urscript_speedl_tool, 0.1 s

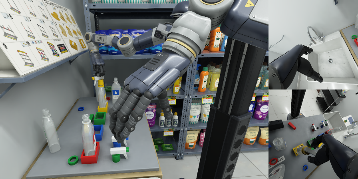R -241 252 980, -16 96 23, 55 28 -79, 36, tips 15 21 125, 24 72 125, 7 72 126, -10 40 66, -22 39 59. L 18 164 249, 0 100 0, 91 0 41, 96, tips 15 12 123, 21 -106 124, 4 -106 125, -13 -107 122, -28 -104 102. Base. Camera 563, 0 36 93, 100 1 0

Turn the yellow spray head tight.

speedl(in_tool([0.000, 0.021, 0.062, 0.00, 0.00, 0.00]), a=5) # right
rq_move(186) # right
set_thumb([0.000, 0.000, 0.000]) # right
set_index([0.000, 0.000, 0.000]) # right
set_middle([0.000, 0.000, 0.000]) # right
set_ring([0.000, 0.000, 0.000]) # right
set_little([0.000, 0.000, 0.000]) # right
speedl(in_tool([0.000, 0.000, 0.000, 0.00, 0.00, 0.00]), a=5) # left
rq_move(0) # left
set_thumb([0.000, 0.000, 0.000]) # left
set_index([0.000, 0.000, 0.000]) # left
set_middle([0.000, 0.000, 0.000]) # left
set_ring([0.000, 0.000, 0.000]) # left
set_little([0.000, 0.000, 0.000]) # left
set_base([0.000, 0.000, 0.00])
